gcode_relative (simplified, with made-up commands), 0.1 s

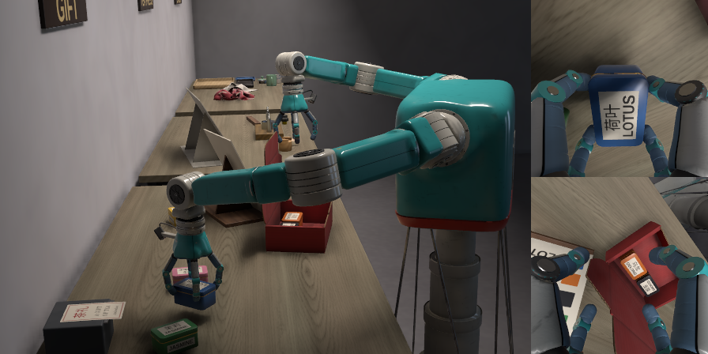R 478 -193 249, -8 6 -100, -35 93 9, 81, tips 0 -48 123, 47 0 123, 0 47 123, -47 0 123. L 493 491 65, 1 0 -100, 52 -86 0, 68, tips 0 40 123, 43 0 123, 0 -41 123, -41 0 123. Base. Camera -129 1720 665, 33 -91 -26, -94 -34 -3

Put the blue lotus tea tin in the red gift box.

T1 G91 G1 X0.0 Y0.0 Z0.0 A0.0 B0.0 C0.0 S81.2
T2 G91 G1 X-3.1 Y-16.7 Z6.5 A0.0 B0.0 C-2.8 S53.8
